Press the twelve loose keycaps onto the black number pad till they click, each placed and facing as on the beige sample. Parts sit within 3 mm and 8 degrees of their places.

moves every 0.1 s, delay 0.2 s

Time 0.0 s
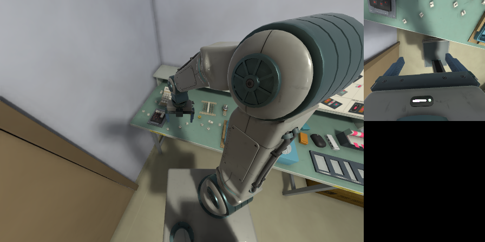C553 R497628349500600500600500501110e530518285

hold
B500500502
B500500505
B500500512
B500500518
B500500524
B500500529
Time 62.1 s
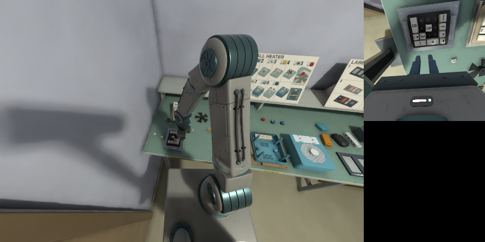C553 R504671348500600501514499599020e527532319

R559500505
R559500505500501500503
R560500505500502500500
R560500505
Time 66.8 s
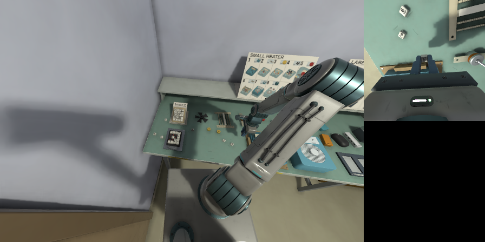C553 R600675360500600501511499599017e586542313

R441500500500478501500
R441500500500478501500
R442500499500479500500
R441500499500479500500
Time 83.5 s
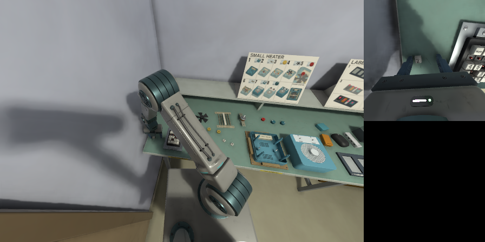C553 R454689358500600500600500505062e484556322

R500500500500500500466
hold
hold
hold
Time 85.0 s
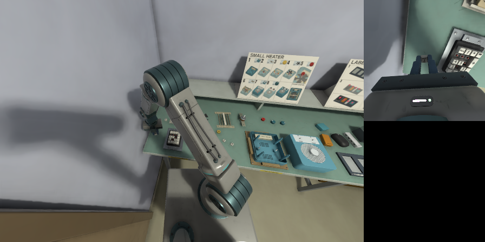C553 R455676358500600500597500526017e492547319

R513498501500459500500
R513499501499459500500
R513500500499458500500
R513500501500458500500
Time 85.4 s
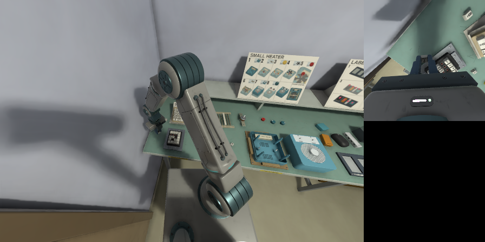C553 R461673359500600500565500576017e501544323

R514500501500458500500
R513500500500458500500
R513500500500458500500
R513500501500459500500
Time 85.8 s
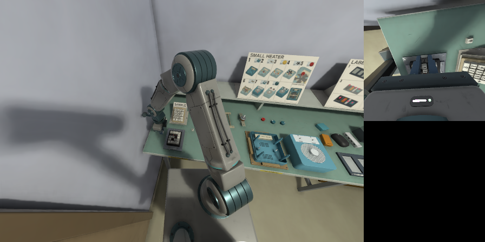C553 R466673359500600500508500600017e509543327

R513500501500459500500
R513501501500458500500
R514501500500458500500
R513501501500459500500
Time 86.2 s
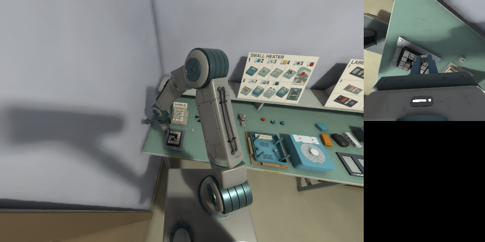C553 R472673359500600500442500581017e520544332

R512503501500461500500
R511506500500465499500
R508506500500474500500
R505505500500484500500
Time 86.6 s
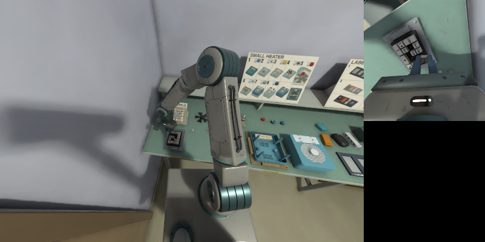C553 R477673360500600500409500540017e526545335

R503503500500492500500
hold
R500500500
R500500500500500500500
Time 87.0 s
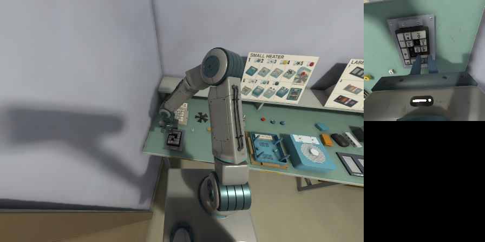C553 R480676360500600500401500514017e529547337

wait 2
R500506500
R500511501
R499513501500499500500
R500512500
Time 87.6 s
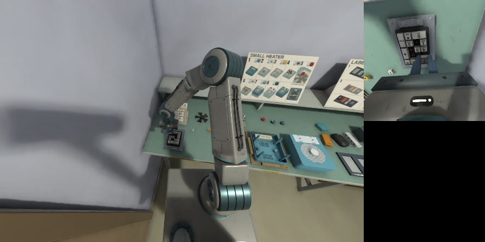C553 R480677360500600500401500513017e529548338

R500509500
R500506501
R500504500
R500502500500500500510
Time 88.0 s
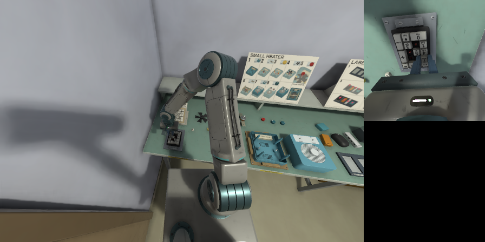C553 R480682360500600500401500512017e527551340

R500500500500500500506
R500500500
hold
hold
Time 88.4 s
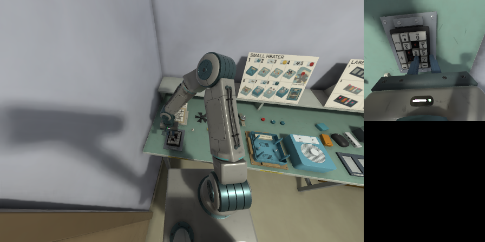C553 R480683360500600500401500512024e527552341

hold
R500495500
R500491500
R500492500
R500496500
